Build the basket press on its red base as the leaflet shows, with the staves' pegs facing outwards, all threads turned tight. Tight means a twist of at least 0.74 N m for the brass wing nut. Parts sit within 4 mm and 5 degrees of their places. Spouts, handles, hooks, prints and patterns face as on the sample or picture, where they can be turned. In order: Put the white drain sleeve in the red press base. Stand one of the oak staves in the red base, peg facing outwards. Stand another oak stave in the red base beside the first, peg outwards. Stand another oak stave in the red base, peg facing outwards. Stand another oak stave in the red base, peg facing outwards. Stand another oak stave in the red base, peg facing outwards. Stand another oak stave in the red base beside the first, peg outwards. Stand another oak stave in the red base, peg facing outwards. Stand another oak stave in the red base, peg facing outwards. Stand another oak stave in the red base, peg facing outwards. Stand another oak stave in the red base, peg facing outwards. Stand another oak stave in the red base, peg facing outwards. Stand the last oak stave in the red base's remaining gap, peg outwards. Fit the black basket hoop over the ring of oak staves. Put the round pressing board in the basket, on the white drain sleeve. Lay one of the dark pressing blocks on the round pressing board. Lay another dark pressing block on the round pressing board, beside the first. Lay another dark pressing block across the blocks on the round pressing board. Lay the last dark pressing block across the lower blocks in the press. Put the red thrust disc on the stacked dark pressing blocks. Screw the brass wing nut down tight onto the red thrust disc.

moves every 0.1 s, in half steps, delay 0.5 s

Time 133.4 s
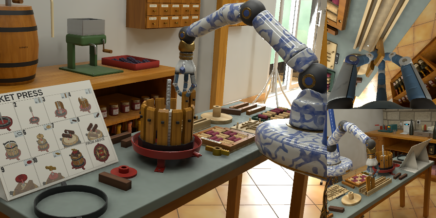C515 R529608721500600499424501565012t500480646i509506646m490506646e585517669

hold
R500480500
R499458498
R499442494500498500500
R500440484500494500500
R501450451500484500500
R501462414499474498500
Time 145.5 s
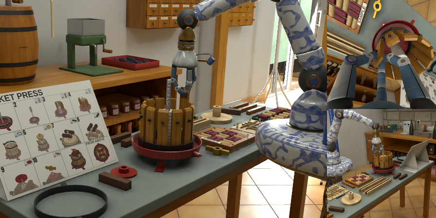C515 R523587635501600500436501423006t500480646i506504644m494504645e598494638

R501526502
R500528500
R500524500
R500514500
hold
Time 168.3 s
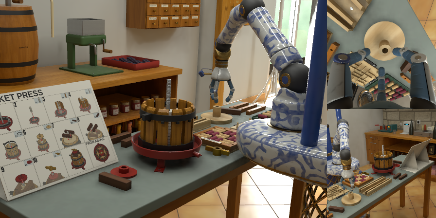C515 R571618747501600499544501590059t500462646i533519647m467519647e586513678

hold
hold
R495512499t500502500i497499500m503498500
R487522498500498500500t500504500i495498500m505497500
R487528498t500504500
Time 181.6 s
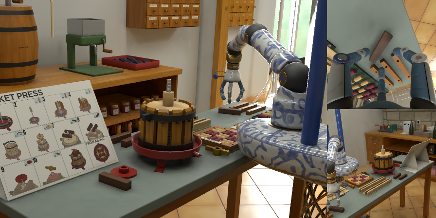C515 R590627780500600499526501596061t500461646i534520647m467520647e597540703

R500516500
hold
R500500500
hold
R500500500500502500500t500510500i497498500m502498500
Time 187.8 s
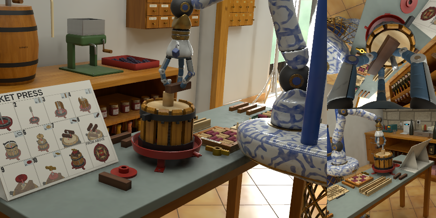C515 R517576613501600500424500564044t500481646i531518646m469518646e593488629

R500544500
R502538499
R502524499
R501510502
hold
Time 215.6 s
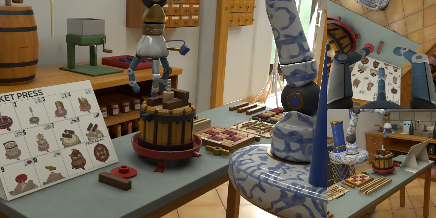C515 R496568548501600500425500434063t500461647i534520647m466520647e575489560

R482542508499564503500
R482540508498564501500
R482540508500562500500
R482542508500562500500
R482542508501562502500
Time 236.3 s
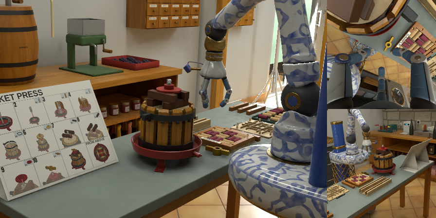C515 R549596625501600499561500580057t500463647i532519647m468519646e585488566

R504538502
R500516500
hold
R499498498
hold
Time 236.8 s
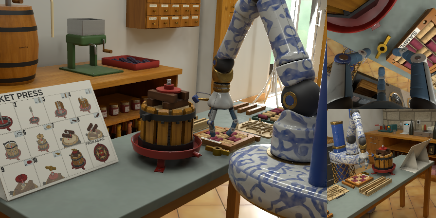C515 R557622632500600499559501581057t500463647i532519647m468519646e576496584

R500508500500498500500t500505500i496497500m504498500
R501526502499496498500
R501538502499494498500t500505500i496497500m504498500
R500540500t500505500i496498500m504498500
R500536500500496500500t500505500i496498500m504498500
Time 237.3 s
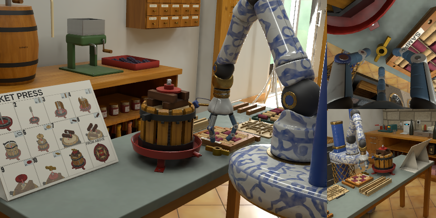C515 R557627632500600499559501581057t500463647i532519647m468519646e575498588

R500534500t500505500i496498500m504497500
R500524500t500505500i496498500m504497500
Rt500505500i496498500m504497500
Rt500505500i496498500m504498500
R500500500t500500501i496497500m501499500
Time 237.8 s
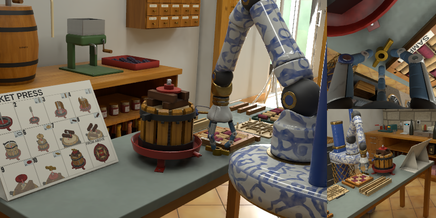C515 R558635632501600499556501583045t500471646i527515647m473516646e572502592

Rt500499500i495497500m499500500
Ri495496500
Ri494496499
Rt500502499i498498499m501499500
Rt500515494i484490491m517490492
Rt500525488i474484482m528484483
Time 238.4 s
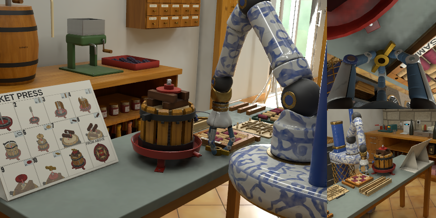C515 R558639632501600499555501583033t500476647i522513647m478513647e571505596

Rt500522489i476485484m524486486
Rt500524488i474484482m526484484
Rt500523488m525483484
hold
hold
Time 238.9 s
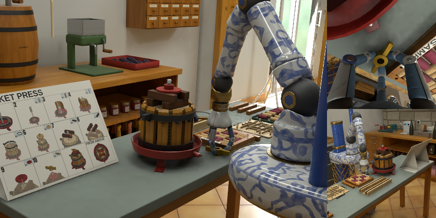C515 R558639632501600499555501583029t500477646i517511647m479512646e571505596

R500496500
hold
hold
Rm525482483
hold
R500496500
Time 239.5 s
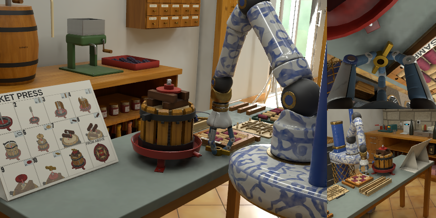C515 R558639632501600499555501583026t500479646i516510646m481512645e571505596

R500478500
R500454500
R502422499m524481484
R500396500t500526486i472482479m528480480
R500380500t500529483i469480475m531478476
R500374500t500532480i466479471m534477472
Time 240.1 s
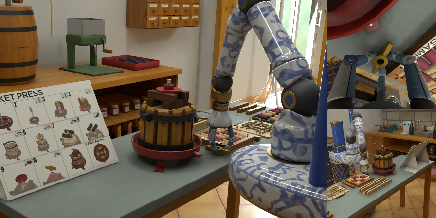C515 R558639632501600499555501583026t500478646i516510646m481512645e571505595

R500370500
R496370498500496500500
R481378495499480498500m534476472
R464388491499462498500
R452412486500448500500
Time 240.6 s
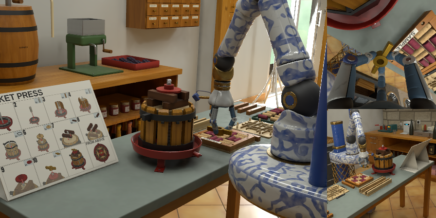C515 R557620632501600499555501583025t500478646i515510645m481512645e578494581

R446436483500440500500
R444456484499436498500
R444468484499436498500
R444474484498438501500i467478472
R443478482498438501500
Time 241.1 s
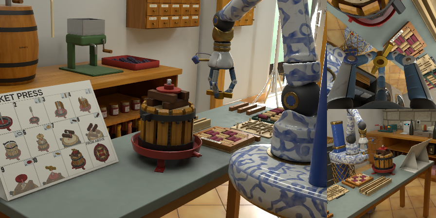C515 R555586632501600499546500589025t500479646i515510645m480511645e588487566

R443478482500436500500
R446480483500436500500
R446480483498438501500
R444478484500438500500
R443480482500436500500
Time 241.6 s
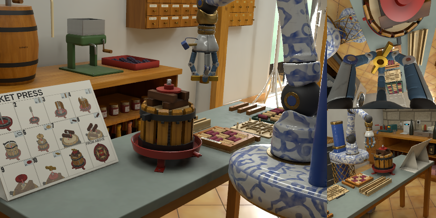C515 R538571627501600499484501599025t500479646i515510645m480511645e586487565

R446482483500438500500
R450486486500442500500
R455490487499450503500
R471500489499466503500
R485510495500482500500
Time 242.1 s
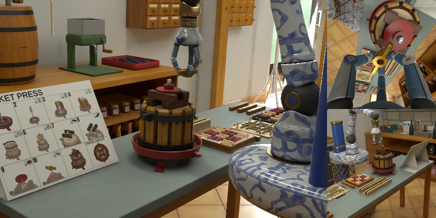C515 R523566623501600499431501572025t500479646i515509645m480511645e581489568

R495510499i468478473m534475472
hold
hold
hold
R501506497501504502500
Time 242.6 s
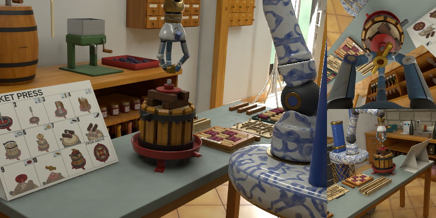C515 R510563619501600500405501531025t500479646i515509645m480511645e575491571

R500512496501506502500
R498512497498506501500
R499510498
R500508500
R499506498500506500500
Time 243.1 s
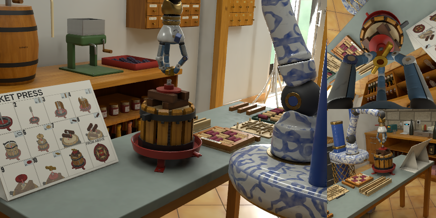C515 R510565619501600500404501528025t500479646i515509645m480511645e574492571

R498504501500542500500
R498500501500580500500
R499498503501596502500
R499498503501600502500
R499498503500600500500
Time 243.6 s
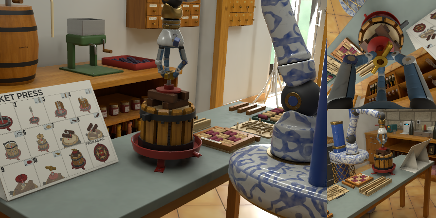C515 R509568618500600499405501532025t500479646i515509645m480511645e574492571

R499498503500600500500i468480473m532474471
R499498503501600502500
R499498503501600502500
R501498502500600500500
R502498503500600500500
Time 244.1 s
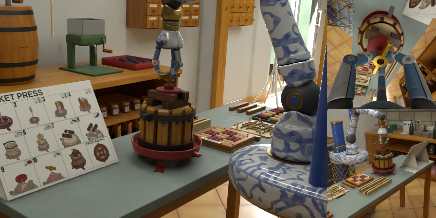C515 R509569619500600499447501585025t500479646i516508646m481512645e573492570

R502498503501600502500
R501498502501594502500
R501498502500558500500i468480474m532473471
R499498503500520500500
hold
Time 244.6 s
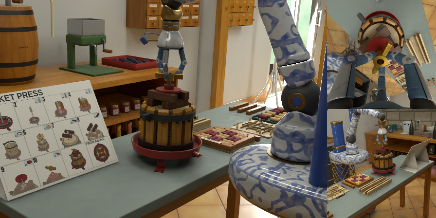C515 R509569619501600499537501593025t500479646i516509646m481512645e571492568

hold
R498500504502500499500t500518492i482489490m519486489
R496500509t500501500i499500500m501500500
R494500517t500499500i501500500m499500500
R493500527t500498500i502500500
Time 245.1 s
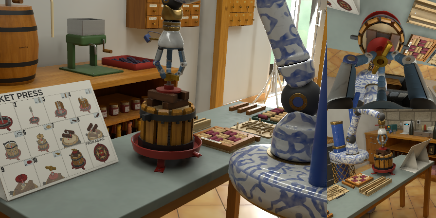C515 R510569619500600499585500552025t500479646i515509646m481511645e570492567

R497500539t500498499i504501500m503501499
R507502547t500498499m506500498
R522502550t500491500i511506500m499503499
R543500549500498500500t500487500i515509501m490507501
R563500540500492500500t500481499i518511501m485510501
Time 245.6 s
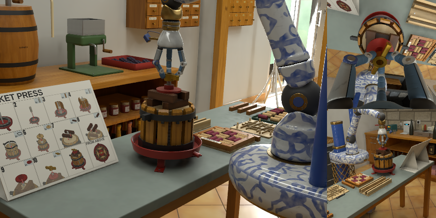C515 R509569620500600499585500552029t500477646i515510646m476512646e569493568

R573502525502484499500t500479498i518510500m483510500
R571500498501480497500t500478497i517510500m482510500
R559500474499480498500t500482498i514508500
R534500452499480498500t500487499
R508500439500478500500
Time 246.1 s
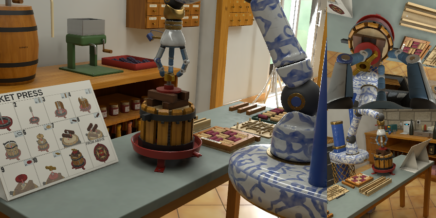C515 R513569632500600499585500552048t500463647i525514646m473516646e567495573

R476500440500478500500t500496500m499500500
R449500453499480498500t500498500
R429502474499480498500t500499501
R421502500498480501500t500500501
R429502530498480501500t500501501
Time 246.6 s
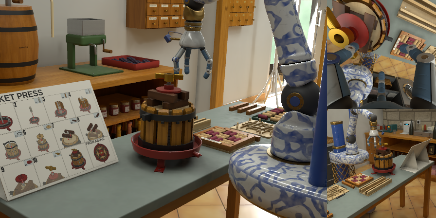C515 R528570632500600500577500563099t500436645i547527647m452528647e578490568

R444502554500482500500t500501500
R468502568500482500500t500502500
R493502571501482502500t500504500
R521502564501482502500t500505501e503514537
R544500551501482502500t500507501
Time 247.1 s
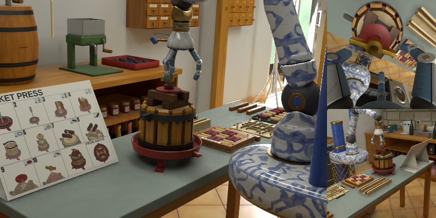C515 R516570621501600500562500578102t500437646i549528647m451528647e574491567

R559500526500482500500t500508501
R561500497500482500500t500508501
R551500468502480499500t500508500
R534500447502480499500
R505500434500480500500
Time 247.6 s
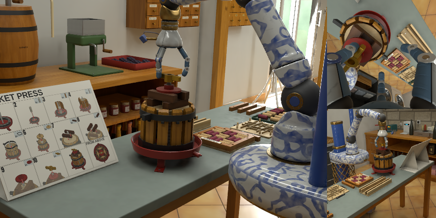C515 R510570638501600499546500589102t500436646i549528647m451528647e565499579

R479500433499480498500t500498500
R452502447499480498500t500495500
R430502464500482500500t500493500
R422502493498482501500t500492500
R422502518498482501500t500493500
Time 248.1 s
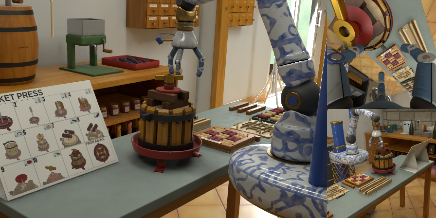C515 R523571635501600500530500595095t500447647i549528647m451528647e575493574

R436502545500482500500t500495500
R458502562500482500500
R489502569501482502500t500501500
R516502567501482502500t500504500
R540500548501482502500t500506500
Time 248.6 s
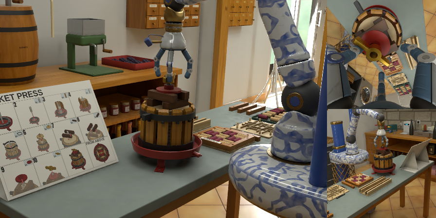C515 R510571624501600500512500599097t500444647i549528647m451528647e570494573

R555500526500482500500t500507500
R562500496502480499500t500507500
R556500469502480499500t500505501
R536500444500480500500
R513500432500480500500
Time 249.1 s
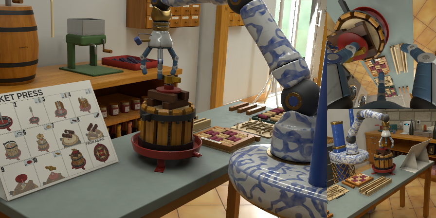C515 R502571639501600499494501600102t500436646i549529647m451528647e561503584

R483502429499480498500t500496500
R457502435499482498500t500494500
R435502457500482500500t500493499
R422500481500482500500t500493499
R422500509498482501500t500495499
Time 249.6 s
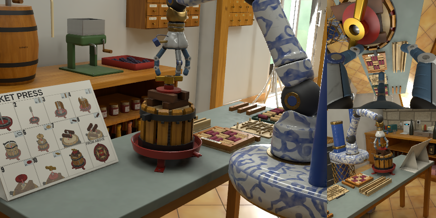C515 R515572636501600500477500597095t500448647i549528647m451528647e571496579

R431502533498482501500t500498500
R455502554500482500500
R482502564501482502500t500504501
R513502562501482502500t500506501
R538502552501482502500t500508501
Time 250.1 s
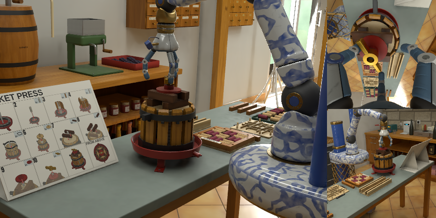C515 R503572623501600500459501591099t500441646i549528647m451528647e567496575

R556502528500480500500t500508501
R566500501500480500500t500506500
R559498470502480499500
R545500446502480499500
R520500432500480500500t500496500
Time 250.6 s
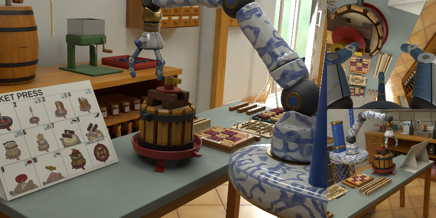C515 R494572636501600499443501582102t500436646i549529647m451528647e558506586

R501500430500482500500t500494500
R481500439499490498500t500493500
R467500452t500493500
R460502468
R458502480t500497499
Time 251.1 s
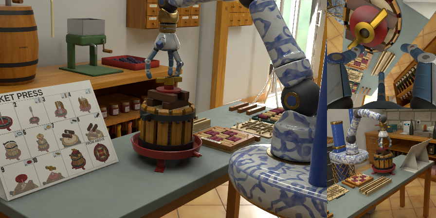C515 R507573635501600500431501572094t500448647i549529647m451528647e569497581

R459500494
R462500502
R469500507t500503500
R474500511t500505501
R478498510t500508501
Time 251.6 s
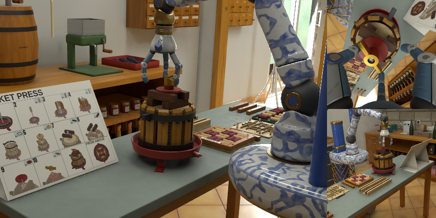C515 R503573619502600500423501564099t500441647i549529647m451528647e569495575

R483498510t500512501
R484500509t500516501
Rt500519502
R490498506t500522502
Rt500524502
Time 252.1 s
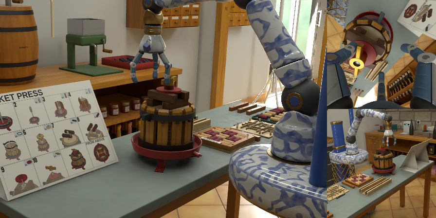C515 R494573619502600500423502564104t500433645i549529647m451528647e562500578

Rt500526501
Rt500528500
R490500506t500530500
Rt500531499
R489500509t500532499
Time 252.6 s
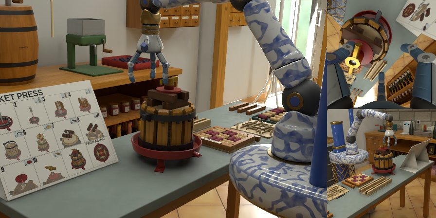C515 R493573620502600500423502564106t500430645i549529647m451528647e561501579

R487500510t500533498
Rt500534498
R487500510t500536497
R486500511t500537497
Rt500537497
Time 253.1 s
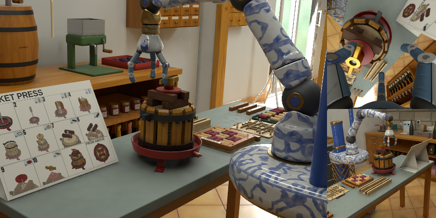C515 R493573620502600499423502564104t500433646i549529647m451528647e561501579

Rt500538497
Rt500539496
hold
R488500512t500535497i503502500m497502500
R503500501t500530500i508505500m492505500
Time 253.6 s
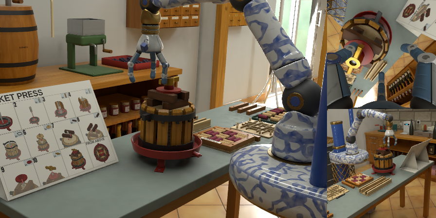C515 R493573620502600499423502564103t500435646i549529647m451528647e560501579

R517498493t500529500i507504500
R522492494t500524499m495503500
R521480497t500516499
R516450500t500508499
R512420500t500501499
